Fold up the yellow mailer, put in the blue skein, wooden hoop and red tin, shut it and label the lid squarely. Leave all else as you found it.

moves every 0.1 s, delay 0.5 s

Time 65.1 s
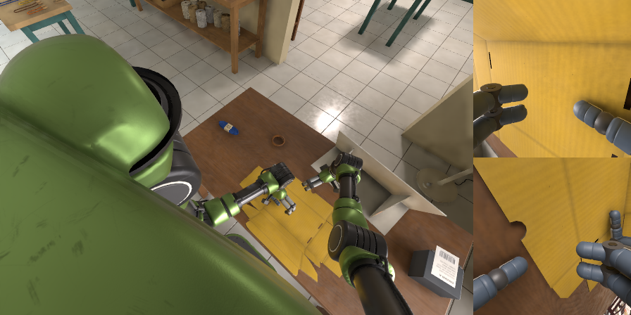C561 R585716338439578483433438459047t500467630i512531631m488531631e575629266 L555717312537580453448560561043t500529628i512469631m488468630e469652284

R499507498 L501509498t500509504
R499507498 Lt500510504
Lt500511505
R495504494 L502508498499500499500t500513505
R490504489t500497501 L503508499t500514506
R488503486 L504507500t500515506
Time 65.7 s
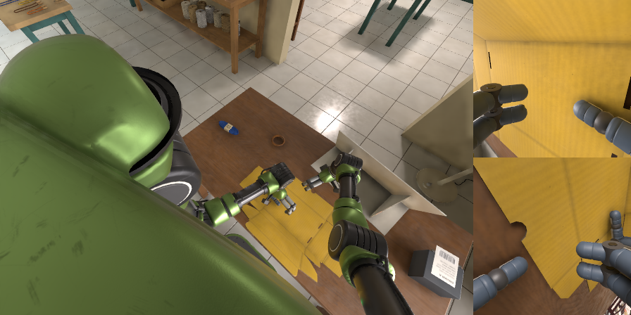C561 R585716338439578483433438459046t500468629i512531631m488531631e576629267 L555717313537580453448560561043t500529628i512469631m488468630e470652285

R488503486t500496502 L505507501t500517506
R491503489t500496502 Lt500518506
Rt500498502 Lt500519506
R494500491497500503500 Lt500520507
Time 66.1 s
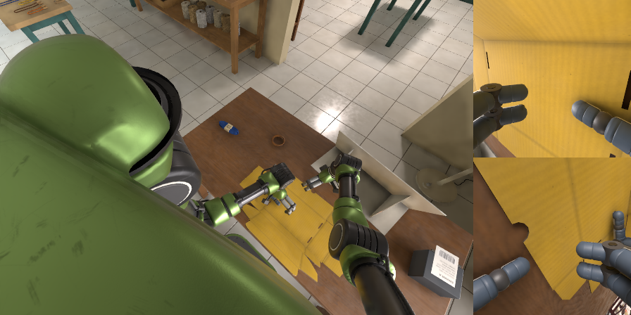C561 R585717337440578483432439459044t500470628i512531631m488531631e576630266 L555717313537581454447559561041t500527627i512469631m488468630e470652285

R494494492496500505500t500501502 Lt500521507
R494485491495500507500 Lt500523507
R493477490493500509500t500505501 Lt500523506
R490470486494500509500t500509499 Lt500524506
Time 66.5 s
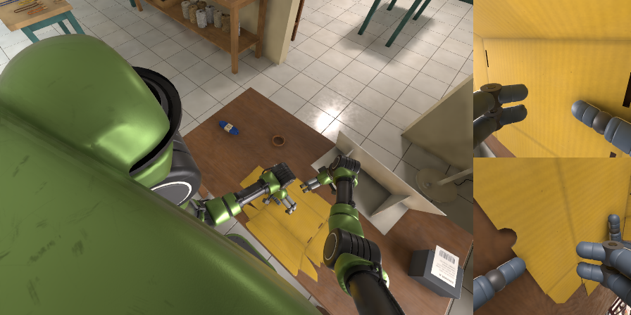C561 R583716336441579484432440458049t500465629i512531631m488531631e573634262 L556717313537581454447559561041t500527627i512469631m488468630e471652286

R486468480494499507500t500512498 Lt500525506
R487472469494494504500t500514497
R490478457493489500500t500516496 Lt500525506
R493487449495485494500t500516496 L500509499t500525505
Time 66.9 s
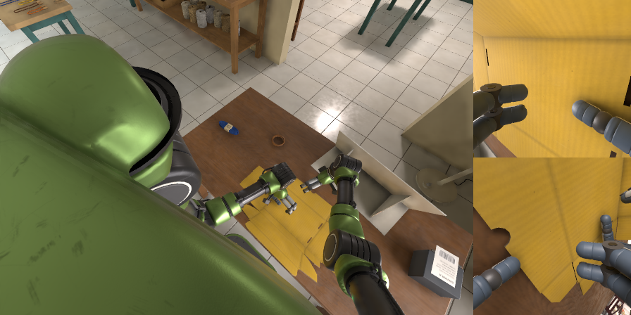C561 R582713335438577483434437459055t500459632i512531631m488531631e573634262 L556717313537581454447559561042t500528628i512469631m488468630e471652285

R496495446498484487500t500509498 L499509497t500525505
R499501449504484480500t500498500 L498510497t500525505
R498510450508485475500t500494502 L497510496t500525505
R491517456514489473500 L496510496
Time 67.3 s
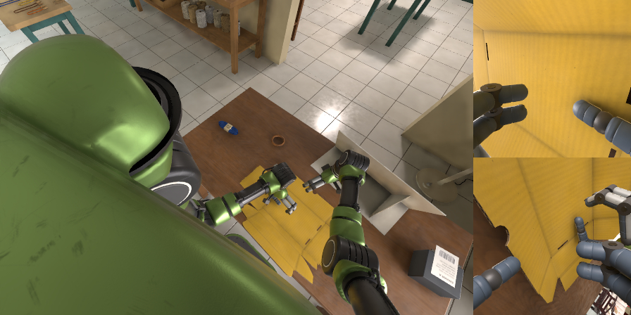C561 R580703329436573476438433459049t500465630i512531631m488531631e571638256 L556717313537581455447559561044t500530628i512469631m488468630e470652285

R484520463517493472500
R483518472517497477500t500498500 Lt500525505
R485514481515498482500
R491509489 L497509497
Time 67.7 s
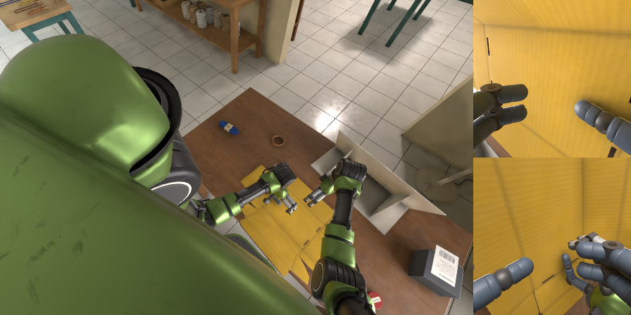C561 R579703313454583468435444448043t500471629i512531631m488531631e563646241 L556717314537581455447559561045t500531628i512469631m488468630e470652286

R496505496 L497508497t500525504
R502499503501500499500 L497507497
R508493510498501502500 L496506497t500524504
R519489521494501506500
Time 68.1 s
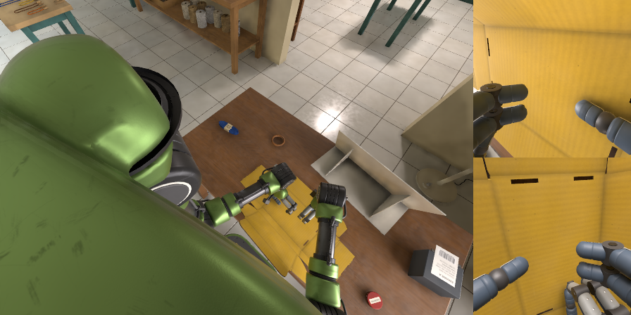C561 R576709303480596482428473437046t500468630i512531631m488531631e554652219 L556716314538581455448559562045t500531629i512469631m488468630e470652286

R530489530491501510500
R538495535490503513500 Lt500521504
R541503532491508515500
R538505519494518516500
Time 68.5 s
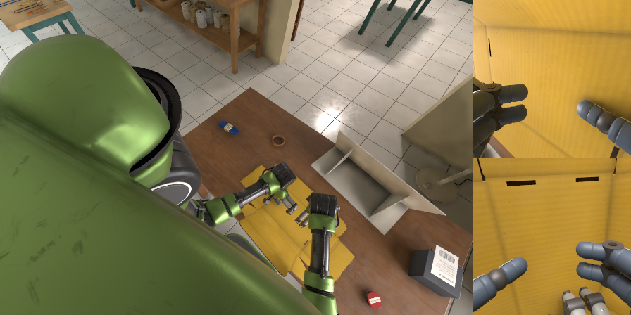C561 R575709303483598485427478435047t500467630i512531631m488531631e553652216 L556716313538581455448559562047t500533629i512469631m488468630e470652286

R534503504497527516500 Lt500520504
R530500492499535515500
R528499486500538515500
R528499483499539515500 Lt500520504
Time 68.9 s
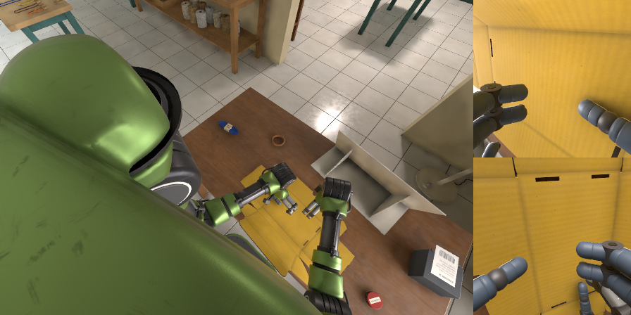C561 R585708312471593477429463440047t500467630i512531631m488531631e559649233 L556716313538580454448559562048t500534629i512469631m488468630e470652285

R529501480500538515500 Lt500519504
R530506473499530512500
R530511466500521508500
R525512467
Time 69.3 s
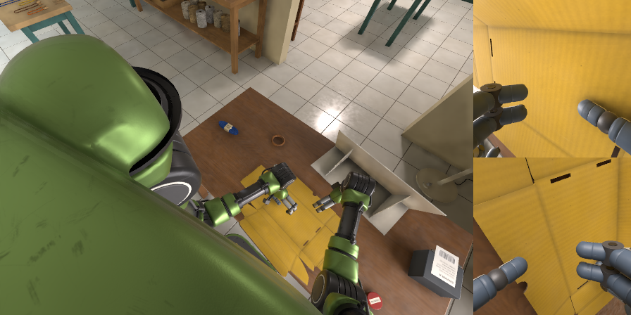C561 R594708312450586487421449465047t500467630i512531631m488531631e566647238 L556716313538580454448559562048t500534630i512469631m488468630e469652285

R518511473 Lt500518504
R510507483
hold
hold
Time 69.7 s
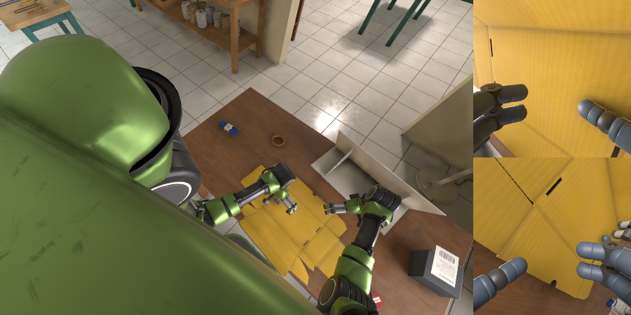C561 R603709305437578507422438493047t500467630i512531631m488531631e570647233 L556716313538580454448559562048t500534630i512469631m488468630e469652285

hold
Lt500517504
L496508498
R499499501 L496507498
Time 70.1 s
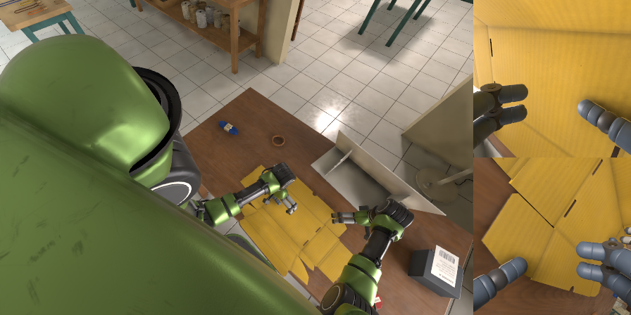C561 R608712299437577510423437496047t500467630i512531631m488531631e570648230 L556716313538580454448559562048t500534630i512469631m488468630e469652285

R497495505500499500500 L496503498
R494489510500497500500 L495498498498501500500
R487479521500494500500 L493496496498505500500t500516504
R478471534501490501500 L492497495498508500500
R467469551501485501500 L492502495498508500500t500512502
R459473564502480501500 L494508496t500509501
R454485573502478501500 L496511497t500506501
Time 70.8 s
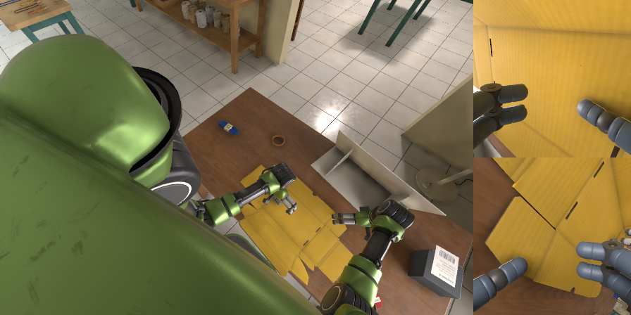C561 R608712299437577509423437496047t500467630i512531631m488531631e571648231 L556716313538580454448559562048t500534630i512469631m488468630e469652285

R453499574502478502500 L496513497t500505501
R461517560502482501500 Lt500505501
R472530542502487501500 Lt500505502
R484534523 L498508495498500500500
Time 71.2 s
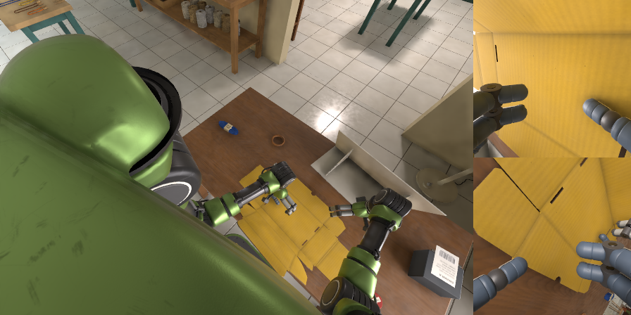C561 R601704309436577503424437487047t500467630i512531631m488531631e572645239 L555714312535580451453560565054t500540632i512469631m488468630e469652285

R492530510 Lt500507503
R497520503 Lt500507503
hold
hold
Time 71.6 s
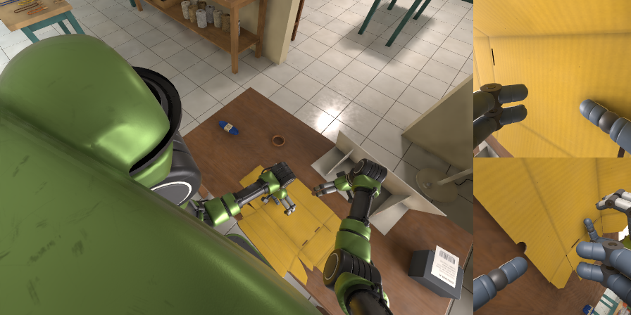C561 R589704330436576489430436470047t500467630i512531631m488531631e574637255 L555716312534580451454559566049t500535630i512469631m488468630e470652284

Lt500506503
hold
Lt500506504
hold
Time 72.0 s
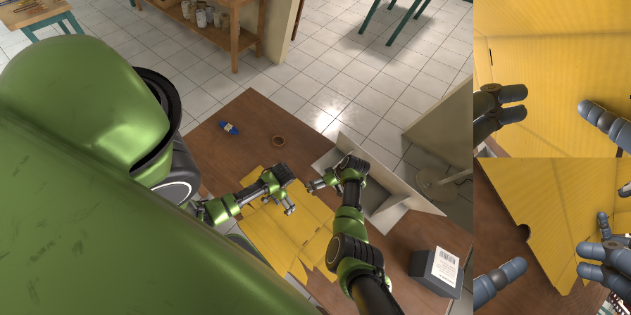C561 R586713334436575487431436466047t500467630i512531631m488531631e575634260 L554716312533581451454559566048t500534629i512469631m488468630e469652284

hold
R501500498
hold
L499506495
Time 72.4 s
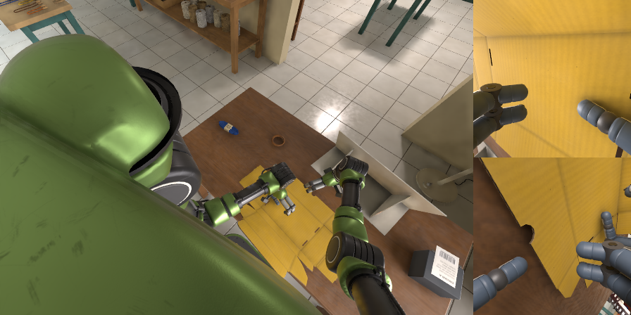C561 R586713334436576488431436466047t500467630i512531631m488531631e575634260 L554716312533581451454559566047t500533629i512469631m488468630e469652284

hold
hold
R493500495 L499509495t500507503
R488500492 L499512495
R485497490499499501500
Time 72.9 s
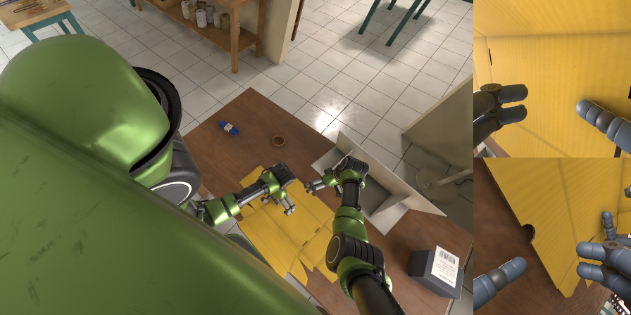C561 R586714334436576488431436466047t500467630i512531631m488531631e575634259 L554716312533581451454559566046t500532630i512469631m488468630e469652284

R487492490499500503500
R489484490498500505500 Lt500510505
R490476490497500507500t500501500 Lt500511505
R488472484496498505500 Lt500512505
R486471476496496503500t500504500 L500509494
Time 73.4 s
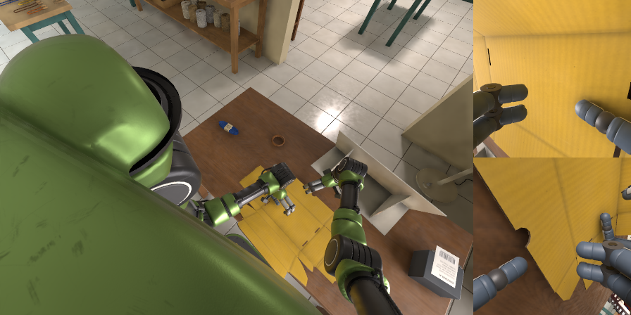C561 R583714332436576488431436466047t500467630i512531631m488531631e573636257 L554717312533581451453559566044t500530628i512469631m488468630e470652285

R488475466495491501500 Lt500514506
R491480458495487498500 Lt500515506
R493488452497484492500t500506499 Lt500516506
R493496449500484484500t500506499 Lt500519506
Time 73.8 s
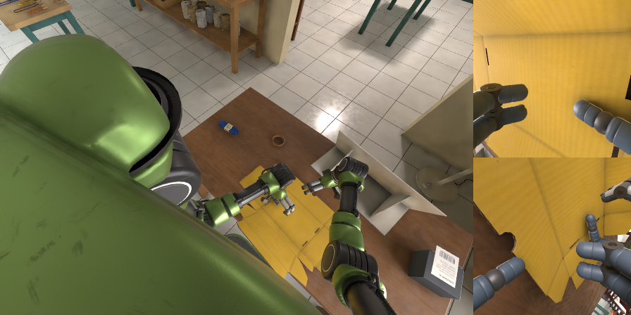C561 R581707330432572486434432467049t500465630i512531631m488531631e572638254 L554717312533581452453558566043t500529628i512469631m488468630e469652284

R492507448503485478500t500505499 Lt500520506
R490517450506486475500t500503500 Lt500522506
R486522458511490473500t500501500 Lt500523506
R482523467515494472500t500498501 Lt500524506
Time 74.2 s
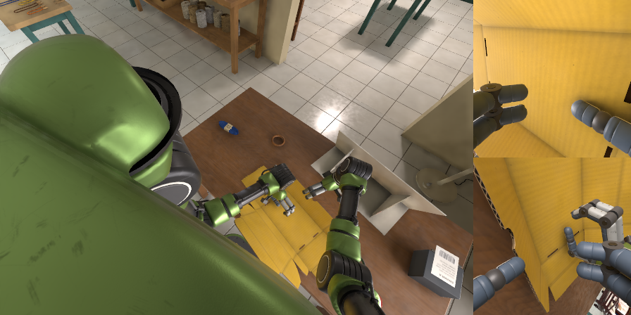C561 R578700320437574477436433462048t500466630i512531631m488531631e568643247 L554717311533581451453559566041t500527628i512469631m488468630e470652285

R482520476515497476500 Lt500525506
R485515484513499482500
R491509492t500498500 Lt500525505
R496505497504500495500 Lt500526505
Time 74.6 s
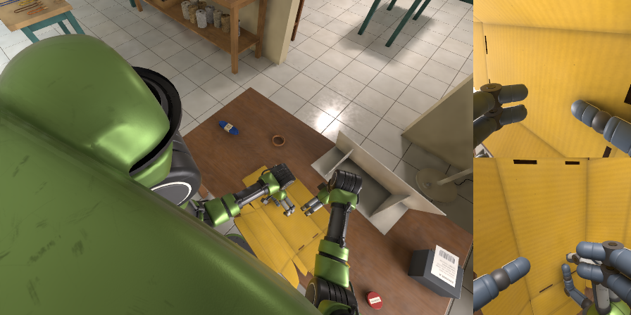C561 R576704305460588474428452449043t500470629i512531631m488531631e558650230 L555717312533581451453559566042t500528628i512469631m488468630e470652286

R503499503500500499500
R510494509498500503500 Lt500526504
R522490519495500507500 L499508500t500527504
R533489528493501511500 L499507500
